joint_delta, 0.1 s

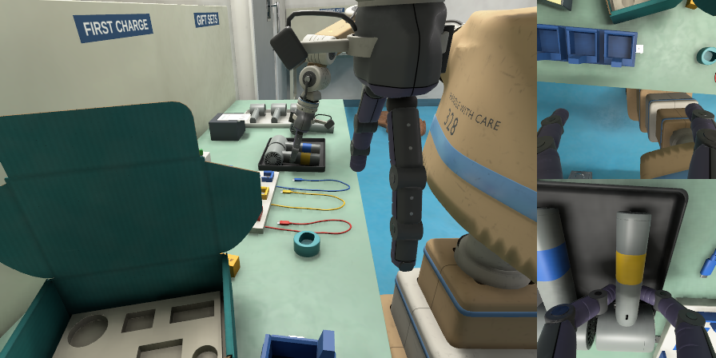R joints 121 64 -125 124 -69 -9 63, 377 -393 33, 26 -3 -97, 11 99 0, 19, tips 0 -17 145, 0 19 146. L joints 158 29 -119 113 -76 53 -104, 319 239 273, 0 0 -100, 0 -100 0, 126, tips 0 75 146, 0 -74 147. Torso joints 392. Base. Camera 397 482 419, 6 -88 -47, -100 -4 -5

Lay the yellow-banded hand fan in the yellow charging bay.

R513495508493488519500485t500531482i500454469 B500500500
